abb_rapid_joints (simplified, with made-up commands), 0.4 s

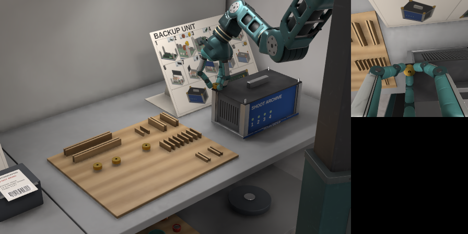R joints -9 29 71 38 -87 109, 540 143 142, 0 0 -100, -12 -99 0, 20, tips 0 -18 151, 16 9 151, -15 9 151. Torso joints 812. Base. Camera -926 557 816, 87 -17 -46, -19 -98 -1
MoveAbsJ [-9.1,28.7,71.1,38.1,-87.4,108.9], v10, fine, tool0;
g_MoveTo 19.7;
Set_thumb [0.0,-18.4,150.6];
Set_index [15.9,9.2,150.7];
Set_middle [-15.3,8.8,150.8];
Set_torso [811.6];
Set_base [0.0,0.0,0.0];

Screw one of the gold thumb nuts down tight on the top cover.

MoveAbsJ [-14.7,20.5,84.8,12.4,-67.2,161.2], v300, fine, tool0;
g_MoveTo 7.0;
Set_thumb [0.0,-19.5,150.8];
Set_index [16.9,9.2,150.8];
Set_middle [-16.4,8.9,150.9];
Set_base [0.1,0.0,0.0];
